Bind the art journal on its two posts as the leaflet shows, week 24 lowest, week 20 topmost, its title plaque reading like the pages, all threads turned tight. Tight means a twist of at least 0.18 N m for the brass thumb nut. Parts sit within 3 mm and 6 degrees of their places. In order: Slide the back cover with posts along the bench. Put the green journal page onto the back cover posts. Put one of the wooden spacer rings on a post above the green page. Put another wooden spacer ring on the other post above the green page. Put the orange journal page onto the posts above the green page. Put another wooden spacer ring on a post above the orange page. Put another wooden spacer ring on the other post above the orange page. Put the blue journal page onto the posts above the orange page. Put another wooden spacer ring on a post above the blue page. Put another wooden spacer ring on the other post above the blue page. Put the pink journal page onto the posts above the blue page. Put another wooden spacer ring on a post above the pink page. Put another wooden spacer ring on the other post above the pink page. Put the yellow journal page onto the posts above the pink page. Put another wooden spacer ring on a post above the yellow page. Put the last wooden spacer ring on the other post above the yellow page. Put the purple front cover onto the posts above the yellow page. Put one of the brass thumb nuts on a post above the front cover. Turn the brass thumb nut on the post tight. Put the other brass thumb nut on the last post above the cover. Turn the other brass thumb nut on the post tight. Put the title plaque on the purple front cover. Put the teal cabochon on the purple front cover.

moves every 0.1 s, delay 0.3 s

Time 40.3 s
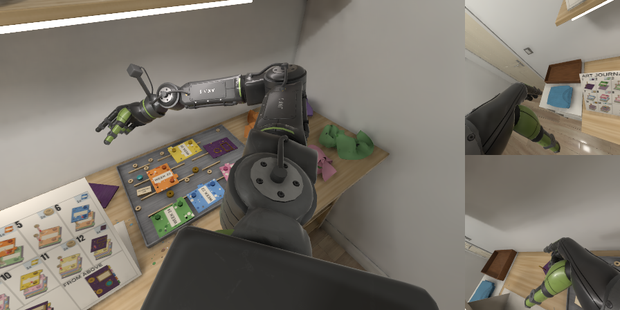C545 R407586363430527434439527575070t515488623i516602625m506544575r490540566l479539559e530555361 L371523207499600500597501474096t515512623i521394624m504394625r487393622l472396602e421516141 E425545

R501480524457522510500
R504486525454522510500
R506493524452522509500
R508500522451521508500e502501498
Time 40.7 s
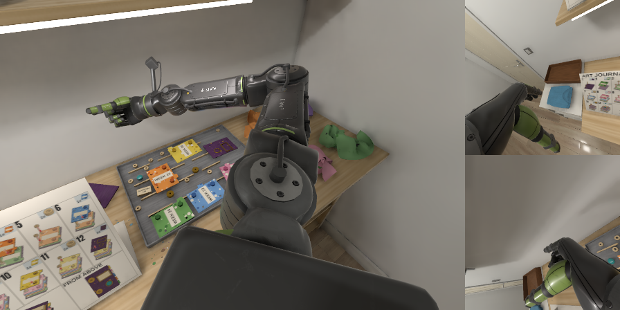C545 R404574373411482458456561566070t515488623i516602625m506544575r490540566l479539559e531555360 L371523207499600500597501474096t515512623i521394624m504394625r487393622l472396602e421516141 E425545

R511507519450521507500e503502498
R513513515450521506500e503502499
R514520509450521505500e502501499
R515526503450521504500
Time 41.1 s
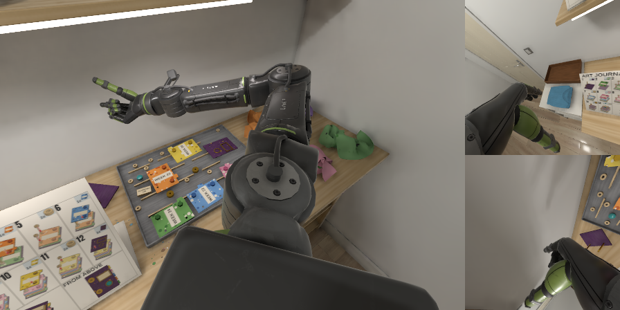C545 R407572386410459511462590523070t515488623i516602625m506544575r490540566l479539559e532555360 L371522207500600500597501474096t515512623i521394624m504394625r487393622l472396602e421516141 E425545

R516528495451520502500
R517531488453519500500
R517531481455519499500
R517530476457519497500
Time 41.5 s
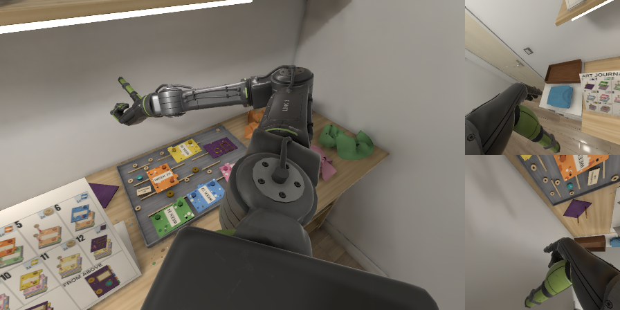C545 R413583391424483563455584469070t515488623i516602625m506544575r490540566l479539559e533555360 L371523207499600500597501474096t515512623i521394624m504394625r487393622l472396602e421516141 E425545

R518528470458517495500
R518524466461516494500 L501499499
R517520463463515493500e502503498
R517517462465514492500
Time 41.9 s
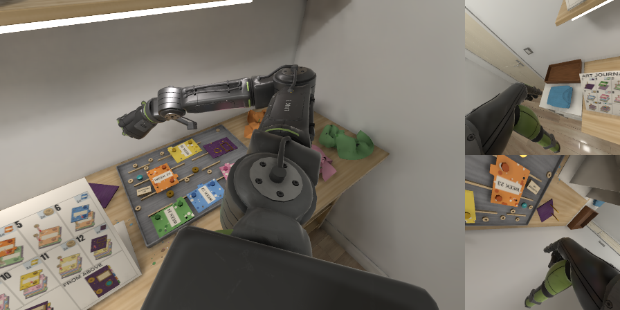C545 R421599384445533577443552437070t515488623i516602625m506544575r490540566l479539559e534555359 L371523207499600500597501474096t515512623i521394624m504394625r487393622l472396602e421516141 E425545

R517512461468513492500
R517509461471512491500
R515504463474510491500
R514502465476509491500
